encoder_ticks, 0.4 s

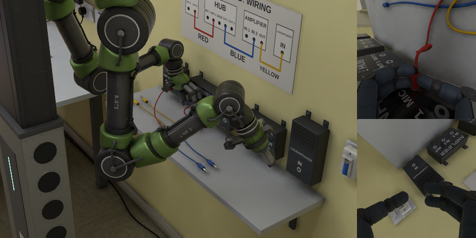R joints 42 -12 142 0 -98 -92, 408 -393 259, 72 22 -66, 23 82 53, 23, tips 0 -21 129, 12 19 131, -12 19 131. L joints 7 14 83 9 -90 -94, 579 163 74, 14 -74 -66, 6 67 -74, 3, tips 0 9 125, 12 -10 130, -12 -13 132. Torso joints 682. Base. Camera -520 -1276 1070, 50 71 -50, 82 -57 1
2523,1915,3665,2051,935,1001,23,0,-21,129,12,19,131,-12,19,131,2133,2202,2996,2151,1027,978,3,0,9,125,12,-10,130,-12,-13,132,682,0,0,2048

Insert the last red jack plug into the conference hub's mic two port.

2522,1916,3664,2050,934,1001,23,0,-21,129,12,20,131,-12,20,131,2134,2199,3005,2152,1028,980,0,0,-11,110,12,9,117,-12,9,116,683,0,0,2048
